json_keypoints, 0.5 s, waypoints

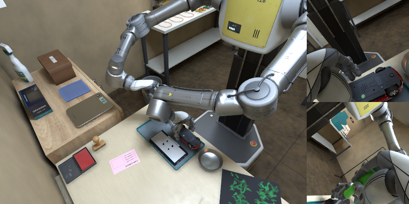R 547 -103 175, -15 55 -82, -68 54 50, 3, tips 21 60 123, 27 80 138, 5 79 139, -11 43 71. L 521 41 47, -1 18 -98, 100 1 -1, 69, tips 12 -8 134, 26 -93 135, 7 -94 136, -11 -43 71. Base. Camera 919 392 777, -40 -59 -70, -77 63 -8
{"right": {"points": [565.1, -169.8, 272.7, 554.3, -109.5, 168.9, 538.9, -97.1, 180.1], "thumb": [21.1, 60.3, 123.5], "index": [26.9, 79.6, 137.8], "middle": [5.3, 78.8, 138.8], "ring": [-11.2, 43.5, 71.2]}, "left": {"points": [521.6, 19.4, 165.2, 565.1, 41.6, 47.0, 476.4, 40.9, 47.5], "thumb": [11.7, -8.4, 133.8], "index": [25.9, -93.0, 135.5], "middle": [6.6, -93.5, 135.7], "ring": [-10.8, -43.4, 70.5]}, "base": [0.0, 0.0, 0.000]}

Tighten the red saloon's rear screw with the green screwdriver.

{"right": {"points": [565.0, -169.7, 272.9, 553.2, -108.7, 169.7, 539.7, -97.8, 179.6], "thumb": [26.6, 84.0, 104.1], "index": [23.8, 60.0, 133.6], "middle": [5.8, 59.0, 133.1], "ring": [-11.3, 43.5, 71.2]}, "left": {"points": [534.1, 24.0, 201.9, 555.4, 68.5, 84.0, 485.6, 14.9, 84.0], "thumb": [12.0, -8.3, 133.8], "index": [25.9, -92.8, 135.5], "middle": [6.6, -93.3, 135.7], "ring": [-10.9, -43.3, 70.7]}, "base": [0.1, 0.0, 0.000]}
